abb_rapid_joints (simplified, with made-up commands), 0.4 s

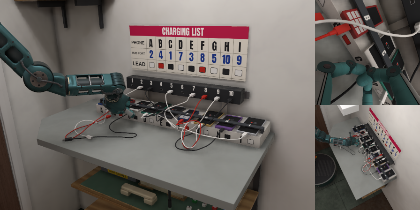R joints 6 27 58 44 -87 4, 626 90 54, 68 41 -62, 71 -58 39, 11, tips 0 -12 136, -10 -6 123, -15 9 138. Torso joints 786. Base. Camera 146 -1018 491, 46 82 -33, 87 -50 -3
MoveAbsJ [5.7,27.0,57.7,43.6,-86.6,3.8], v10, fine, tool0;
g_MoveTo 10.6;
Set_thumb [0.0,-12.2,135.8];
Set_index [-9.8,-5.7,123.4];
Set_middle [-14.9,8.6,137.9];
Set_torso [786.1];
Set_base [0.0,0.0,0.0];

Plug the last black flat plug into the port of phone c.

MoveAbsJ [5.2,28.8,54.7,43.7,-85.2,3.2], v30, fine, tool0;
g_MoveTo 0.0;
Set_thumb [0.0,3.2,123.2];
Set_index [-9.8,-5.9,123.6];
Set_middle [6.4,-4.6,118.7];
Set_base [0.1,0.0,0.0];
